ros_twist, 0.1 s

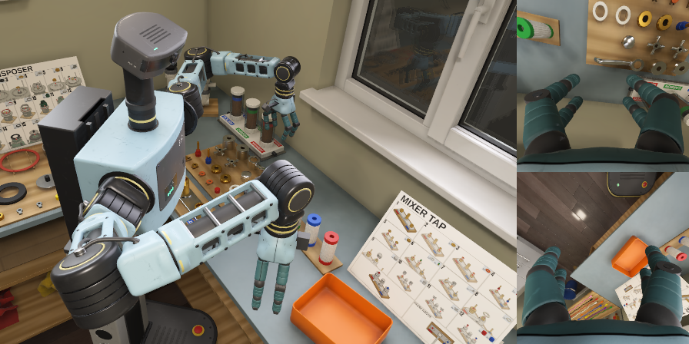R 401 -266 402, 0 0 -100, 0 100 0, 112, tips 19 -66 131, 19 66 131, -19 66 131, -19 -66 131. L 333 450 260, 0 -1 -100, -80 60 -1, 62, tips 19 39 131, 19 -39 131, -19 -39 131, -19 39 131. Base. Camera 412 -782 1061, -9 77 -63, 98 17 8

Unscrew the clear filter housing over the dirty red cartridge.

right_twist: {linear: {x: 0.000, y: 0.000, z: 0.000}, angular: {x: 0.00, y: 0.00, z: 0.00}}
right_gripper: {position: 0.112}
right_thumb: {thumb_x: 0.000, thumb_y: 0.000, thumb_z: 0.000}
right_index: {index_x: 0.000, index_y: 0.000, index_z: 0.000}
right_middle: {middle_x: 0.000, middle_y: 0.000, middle_z: 0.000}
right_ring: {ring_x: 0.000, ring_y: 0.000, ring_z: 0.000}
left_twist: {linear: {x: -0.112, y: 0.195, z: -0.049}, angular: {x: -0.01, y: 0.01, z: -1.31}}
left_gripper: {position: 0.062}
left_thumb: {thumb_x: 0.000, thumb_y: 0.000, thumb_z: 0.000}
left_index: {index_x: 0.000, index_y: 0.000, index_z: 0.000}
left_middle: {middle_x: 0.000, middle_y: 0.000, middle_z: 0.000}
left_ring: {ring_x: 0.000, ring_y: 0.000, ring_z: 0.000}
cmd_vel: {linear: {x: 0.000, y: 0.000}, angular: {z: 0.00}}
